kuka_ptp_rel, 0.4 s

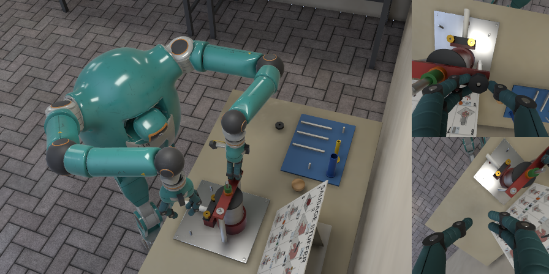R joints 125 48 -91 66 118 -98 -31, 547 -131 351, -2 0 -100, 26 96 0, 27, tips 0 -22 145, 12 22 147, -12 21 147. L joints 95 54 -62 101 -84 99 -165, 465 128 220, 1 0 -100, -59 81 0, 26, tips 0 20 145, 12 -25 146, -12 -21 147. Torso joints 467. Base. Camera 1176 -391 1463, -55 32 -77, 60 79 -10

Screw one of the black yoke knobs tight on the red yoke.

R: PTP_REL {A1 -0.05, A2 -0.27, A3 -0.03, A4 -0.42, A5 -0.02, A6 -0.06, A7 -0.16}
R: GRIP(27.3)
L: PTP_REL {A1 0.36, A2 0.13, A3 -0.60, A4 0.08, A5 0.43, A6 -0.37, A7 27.39}
L: GRIP(32.3)
L: SET_thumb({thumb_x 0.0, thumb_y 6.5, thumb_z 1.2})
L: SET_index({index_x 0.0, index_y -6.4, index_z 0.7})
L: SET_middle({middle_x 0.0, middle_y -4.8, middle_z 0.8})
